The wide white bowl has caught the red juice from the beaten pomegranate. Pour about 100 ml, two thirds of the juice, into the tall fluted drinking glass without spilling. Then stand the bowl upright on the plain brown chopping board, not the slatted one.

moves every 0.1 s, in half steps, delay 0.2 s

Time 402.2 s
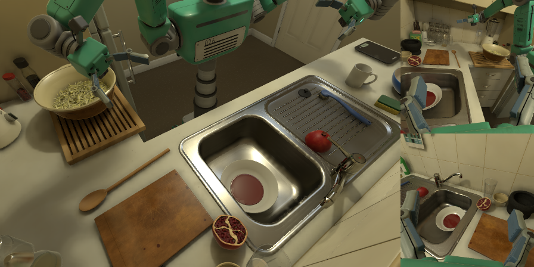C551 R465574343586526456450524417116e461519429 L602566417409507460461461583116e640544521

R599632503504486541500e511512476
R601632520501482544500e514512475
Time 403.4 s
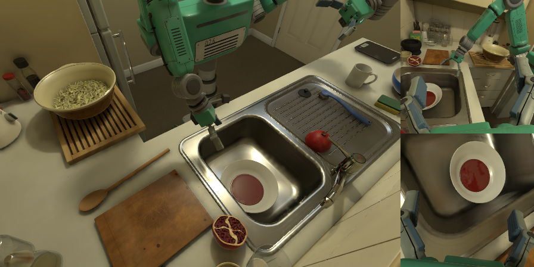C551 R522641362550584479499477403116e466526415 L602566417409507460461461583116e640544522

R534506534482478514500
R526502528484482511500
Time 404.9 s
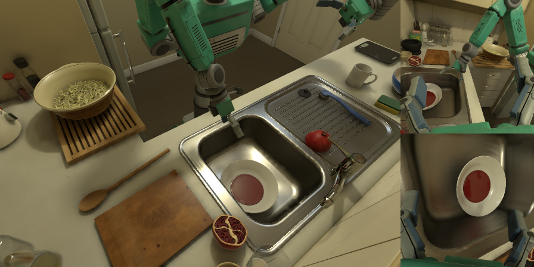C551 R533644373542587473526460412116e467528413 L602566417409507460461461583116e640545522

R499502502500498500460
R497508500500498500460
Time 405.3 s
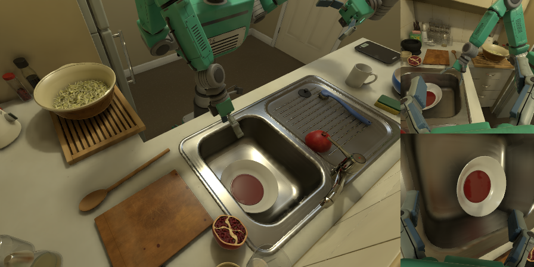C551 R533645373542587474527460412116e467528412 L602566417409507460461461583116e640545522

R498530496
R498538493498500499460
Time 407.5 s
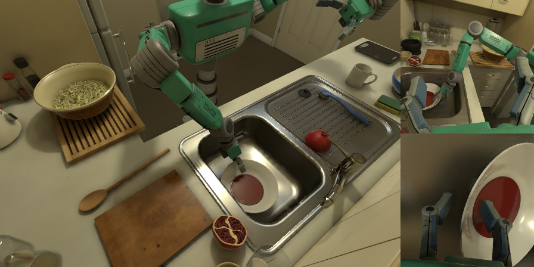C551 R545692360543586472527459413045e470578375 L602566417409507460461461583116e640544522

hold
R499496502500500500461
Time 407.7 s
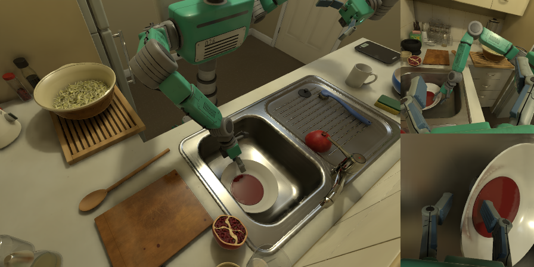C551 R545692360543586472526458413044e469578375 L602566417409507460461461583116e640544522

hold
hold
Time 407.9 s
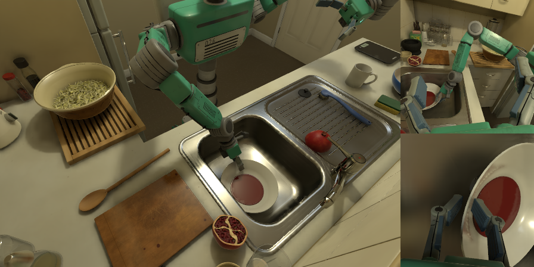C551 R545692360543586472526458413006e469578375 L602566417409507460461461583116e640544522

hold
hold
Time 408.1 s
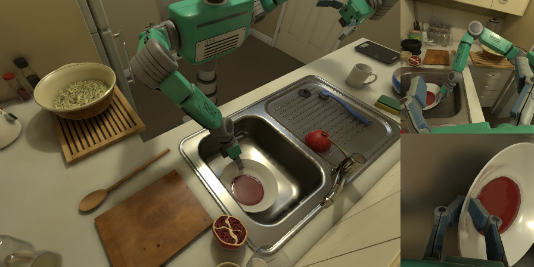C551 R545692360543586472527458413006e470578375 L602566417409507460461461583116e640544522

hold
R499498502
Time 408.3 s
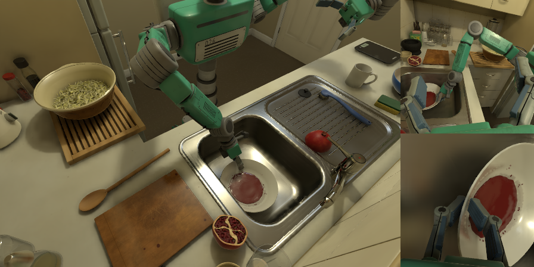C551 R545692360543586472527458413006e470578375 L602566417409507460461461583116e640544522

R500496500500502497500
R501494498497502498500
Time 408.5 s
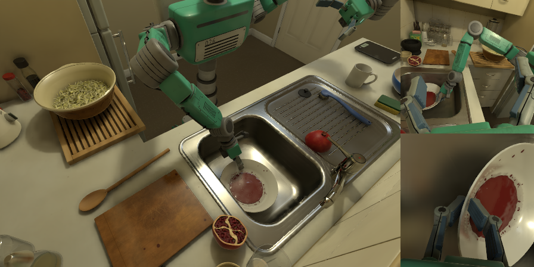C551 R545692360543586472527458413006e470578375 L602566417409507460461461583116e640544522

R502490497494502495500
R505488494492502494500
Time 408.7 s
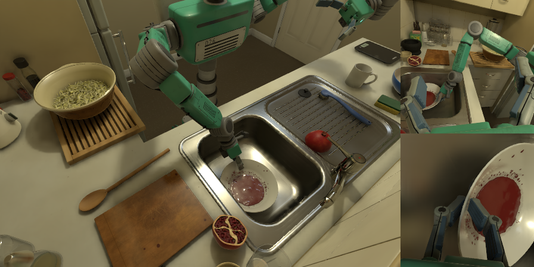C551 R545692360543585471526458413006e469578375 L602566417409507460461461583116e640544522

R506486492489502494500
R509482492486502495500
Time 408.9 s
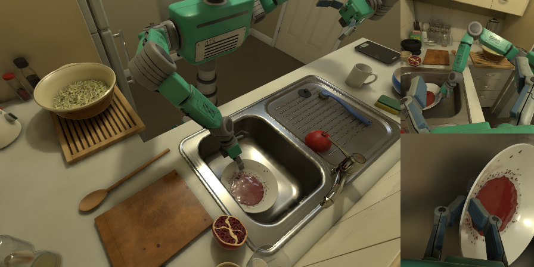C551 R546691360544584469525455414006e468579375 L602566417409507460461461583116e640544522

R510476493483502492500
R510472493483502489500
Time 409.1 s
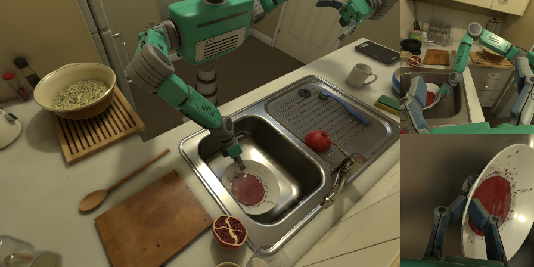C551 R547690359545582465523451416006e467581374 L602566417409507460461461583116e640544522

R510468493481502488500
R511466496480504490500
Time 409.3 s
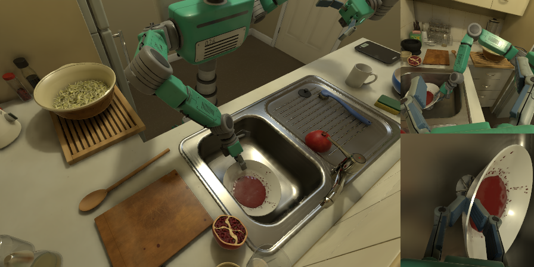C551 R548688358547578460521446419006e466582374 L602566417409507460461461583116e640544522

R511460499482504491500
R509452502482504491500
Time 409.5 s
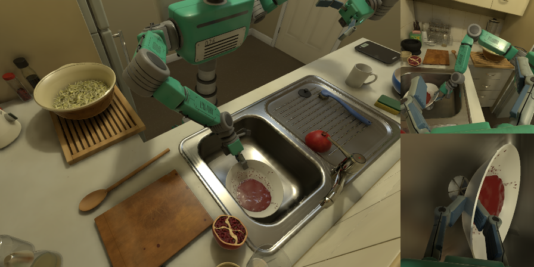C551 R549685356550574454517440422006e463584373 L602566417409507460461461583116e640544522

R509440502480504490500
R504436508480502490500
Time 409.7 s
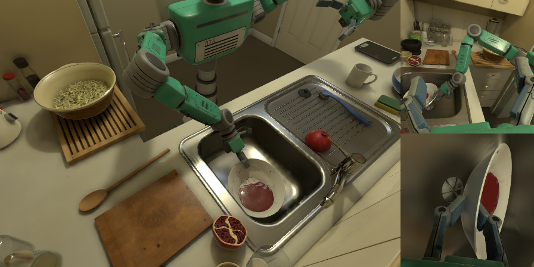C551 R550681356550570449514436425006e463584373 L602566417409507460461461583116e640544522

R502432514483502492500
R498430519486502495500
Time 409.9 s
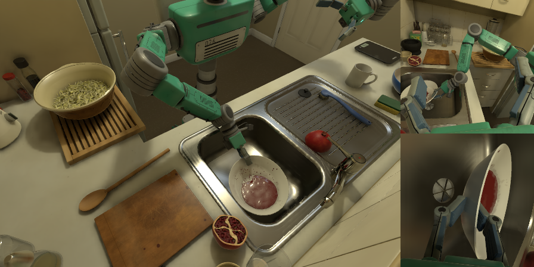C551 R551675357552565444511430429006e462583373 L602566417409507460461461583116e640544522

R497432520491502495500
R494436521492502497500
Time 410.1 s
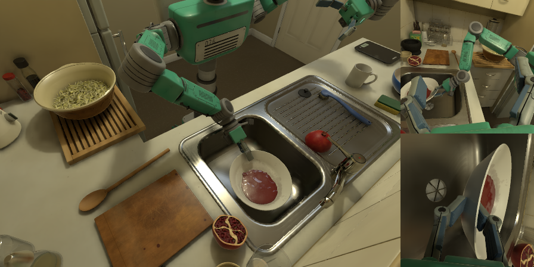C551 R551668358553561441509427432006e461580374 L602566417409507460461461583116e640544522

R494438521494502498500
R494440521494502498500
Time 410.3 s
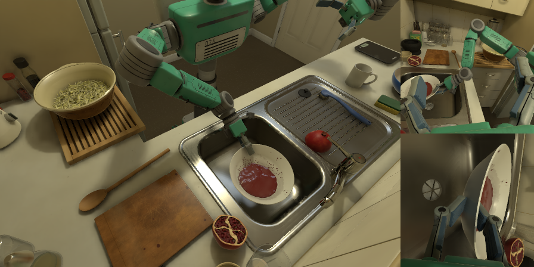C551 R551662360553560440507426433006e460576375 L602566417409507460461461583116e640544522

R495446519
R495454516
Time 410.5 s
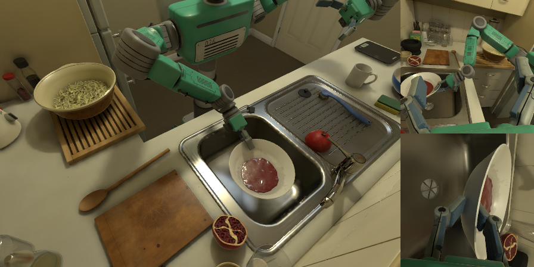C551 R550656362552559439507426433006e459571376 L602566417409507460461461583116e640544522

R495460514
R496468512496502499500
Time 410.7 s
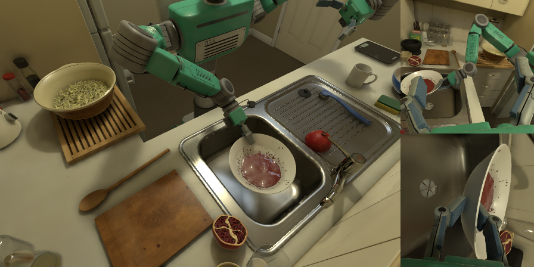C551 R549651364552559439506426434006e457568378 L602566417409507460461461583116e640544522

R497472510
R497480508
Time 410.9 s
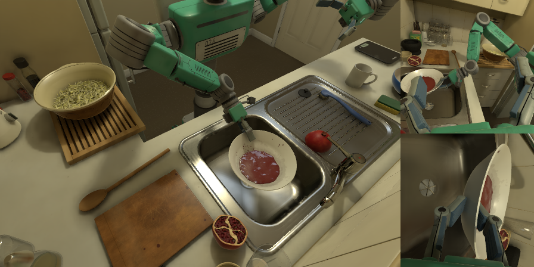C551 R549648365552559439506426434006e456565379 L602566417409507460461461583116e640544522

R498484506
hold
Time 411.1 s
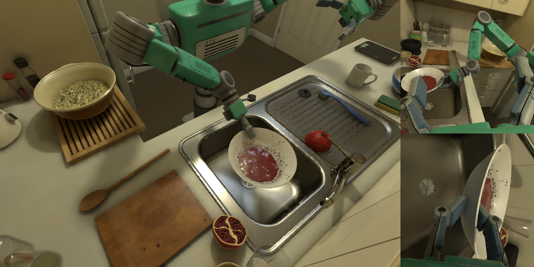C551 R549646366551559438506425434006e456563380 L602566417409507460461461583116e640544522

R500492503494500498500
R499494502
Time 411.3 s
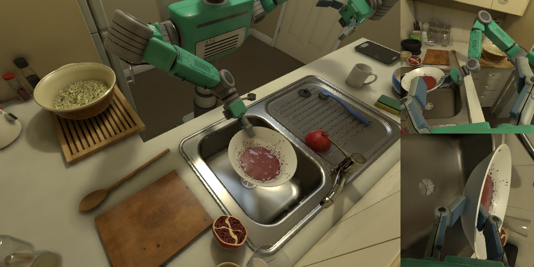C551 R549645366552559438506426433006e455562380 L602566417409507460461461583116e640544522

R498494503494500498500
hold
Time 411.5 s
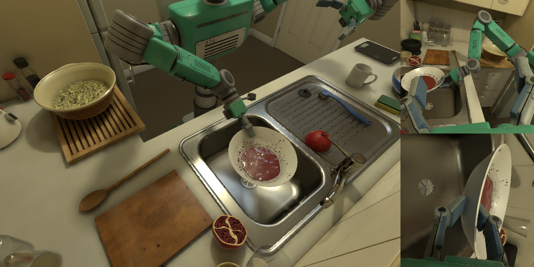C551 R549645366552559438505425434006e455562380 L602566417409507460461461583116e640544522

hold
hold
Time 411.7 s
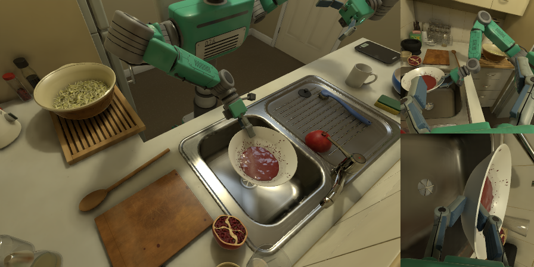C551 R549645366552558437505425434006e455563380 L602566417409507460461461583116e640544522

hold
R500492503493500500500
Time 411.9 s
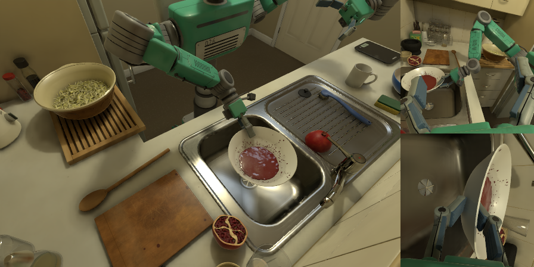C551 R549645366552558437505425434006e455563380 L602566417409507460461461583116e640544522

hold
R500492503496500499500
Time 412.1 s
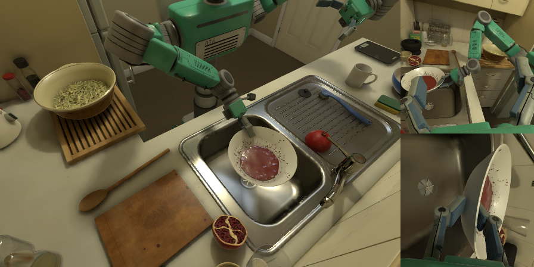C551 R549645366552558437505425434006e455563380 L602566417409507460461461583116e640544522

hold
hold
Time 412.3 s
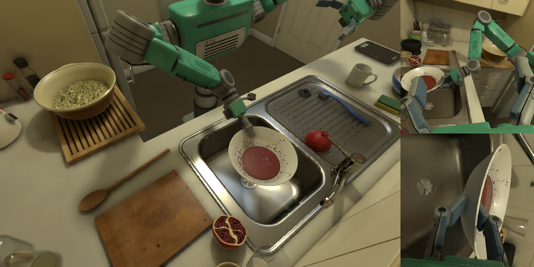C551 R549645366552558437505424435006e456563380 L602566417409507460461461583116e640544522

hold
hold
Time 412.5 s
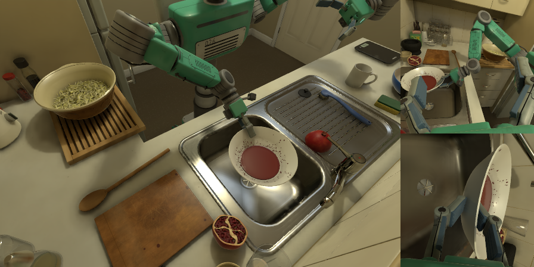C551 R549645366552558437505424435006e456562380 L602566417409507460461461583116e640544522

hold
R499490502
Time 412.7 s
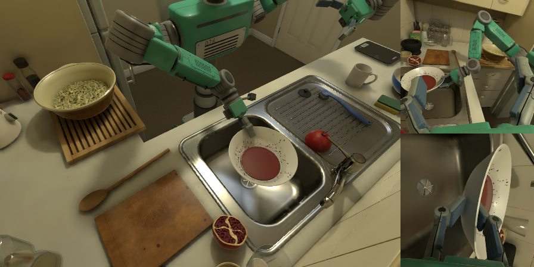C551 R549645366552558437505424435006e456562380 L602566417409507460461461583116e640544522

R499488502494502498500
R498484499
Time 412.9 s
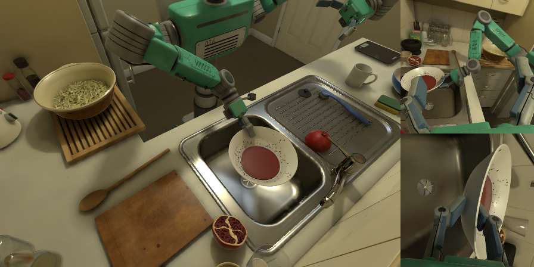C551 R549645366552558437505424435006e456562380 L602566417409507460461461583116e640544522

R497480498
R496472495494502501500
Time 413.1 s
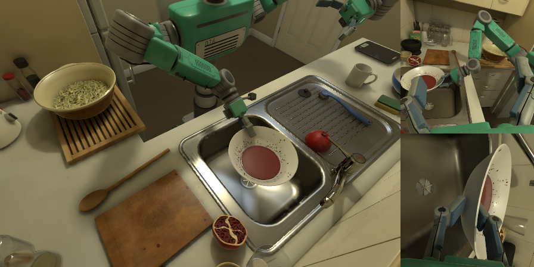C551 R549644366551557436504424435006e456562380 L602566417409507460461461583116e640544522

R495468491493504500500
R494464488
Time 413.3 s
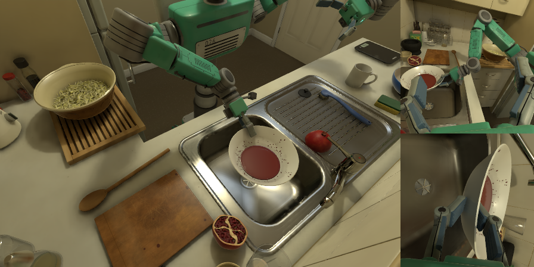C551 R549642365551558436505424435006e455561381 L602566417409507460461461583116e640544522

R491460483494502498500
R487456477493504500500
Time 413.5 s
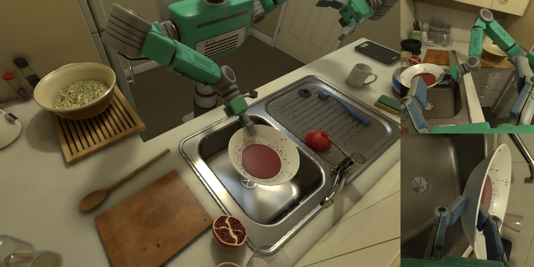C551 R548640364550557435504423436006e455559382 L602566417409507460461461583116e640544522

R482452471493504500500
R478450466496504499500
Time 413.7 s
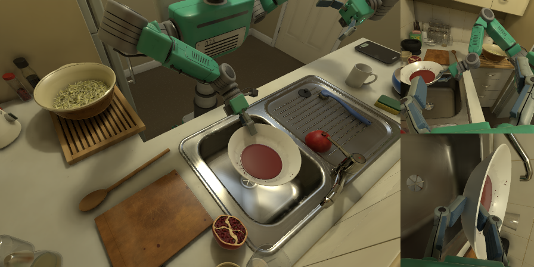C551 R547636362550557434503423436006e452558383 L602566417409507460461461583116e640544522

R476446462496504499500
R476446456496504499500
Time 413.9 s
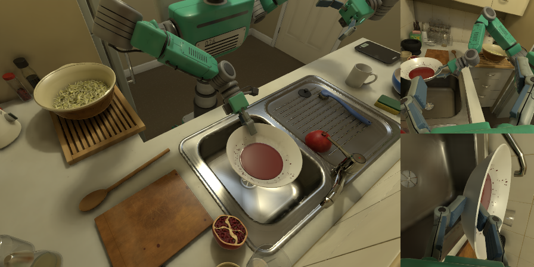C551 R546631358549557433503423436006e449555385 L602566417409507460461461583116e640544522

R474446452496504499500e463490512
R472446448497506500500e466492512
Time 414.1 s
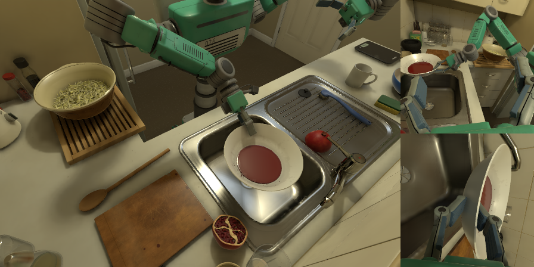C551 R543626353548557433502423436006e444553386 L602566417409507460461461583116e640544522

R471448445497506500500
R474452445500504500500
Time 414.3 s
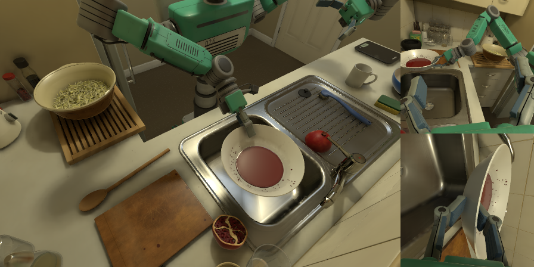C551 R540621348547558433501424435006e440552388 L602566417409507460461461583116e640544522

R479456446500504500500
R480458447502504501500
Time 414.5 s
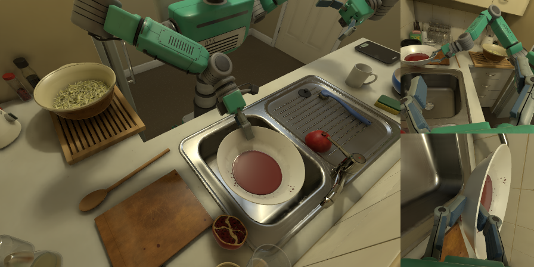C551 R538618343545559433500425434006e436551390 L602566417409507460461461583116e640544522

R483462449502504501500
R488466453502504501500
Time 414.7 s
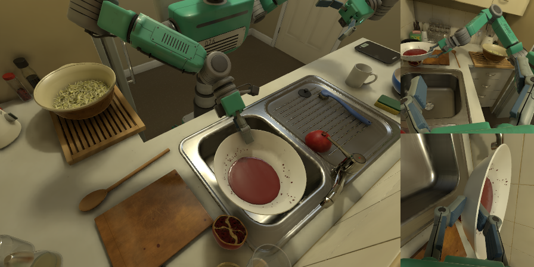C551 R535613335544561434500427432006e434550391 L602566417409507460461461583116e640544522

R493468460502504501500
R497472465503504502500
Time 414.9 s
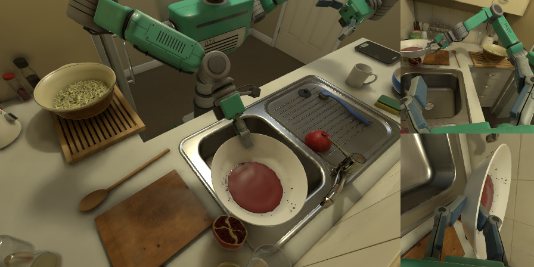C551 R533610329543563436499429430006e434549392 L602566417409507460461461583116e640544522

R499474469503504502500
R501478473503504502500
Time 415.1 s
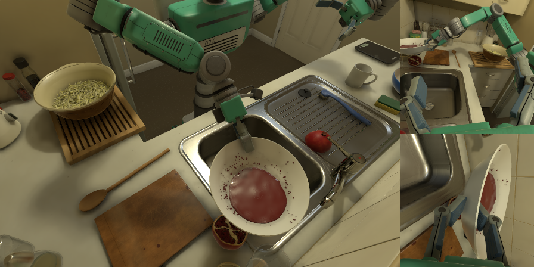C551 R533607325542566437499431427006e435548392 L602566417409507460461461583116e640544522

R503480477504504501500
R503482482504504501500
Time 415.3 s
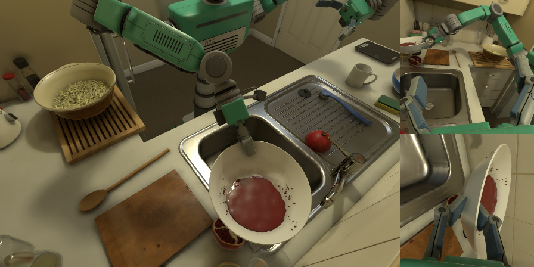C551 R533606321540568439499434425006e436548392 L602566417409507460461461583116e640544522

R504482488504502501500
R503482492503502502500
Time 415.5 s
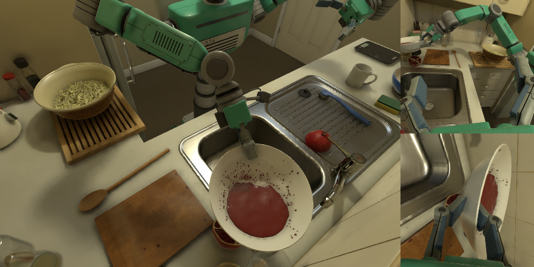C551 R533605318539571441498437422006e438549391 L602566417409507460461461583116e640544522

R502484494503502502500
R502484497504502501500
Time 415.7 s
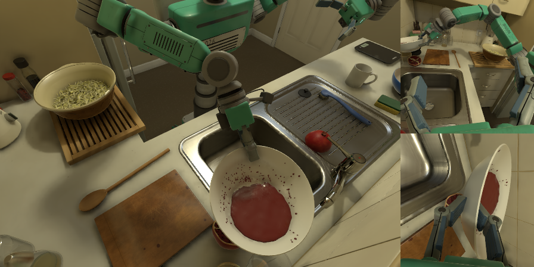C551 R533604317538574444498440420006e440550390 L602566417409507460461461583116e640544522

R501486498503500500500
R503486500500500500500
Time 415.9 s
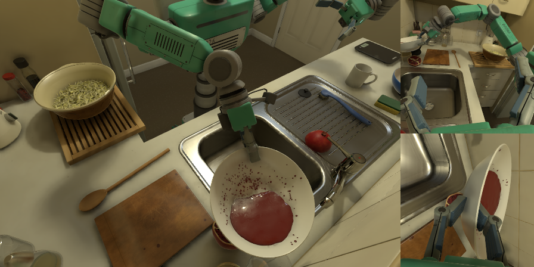C551 R534603316537575446498442419006e441550389 L602566417409507460461461583116e640544522

R500488500500500500500
R502486501500500500500
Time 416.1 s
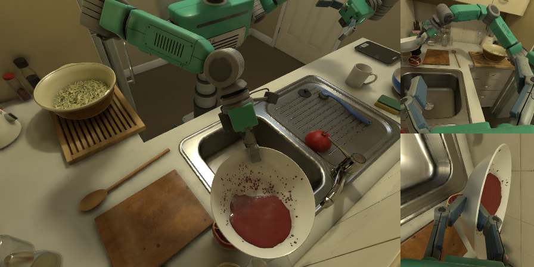C551 R534602315537577448498445416006e442551389 L602566417409507460461461583116e640544522

R500488500500500500500
R500490500499500502500
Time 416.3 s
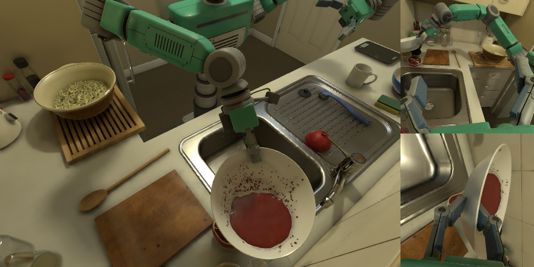C551 R534602315537579450499447415006e442551388 L602566417409507460461461583116e640544522

R500492500
R500490503497500500500
